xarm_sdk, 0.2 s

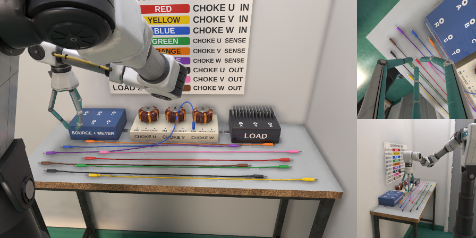R 484 -26 131, 0 3 -100, 18 -98 -3, 25, tips 0 -19 200, 17 10 200, -16 10 199. Base. Camera -383 -293 616, 86 -10 -50, -14 -99 -3
arm.set_servo_cartesian([483.7, -25.9, 131.3, -178.4, -0.5, 10.1])
arm.set_gripper_position(122)
arm.move_thumb(0.0, -18.7, 199.6)
arm.move_index(16.7, 9.7, 199.8)
arm.move_middle(-16.3, 9.7, 198.9)
base.move(0.0, 0.0, 0.0)

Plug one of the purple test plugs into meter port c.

arm.set_servo_cartesian([490.0, 31.4, 103.9, -174.7, -0.3, 1.1])
arm.set_gripper_position(120)
arm.move_thumb(0.0, -18.1, 199.1)
arm.move_index(16.6, 10.0, 199.4)
arm.move_middle(-15.7, 10.2, 198.5)
base.move(0.0, 0.2, 0.0)
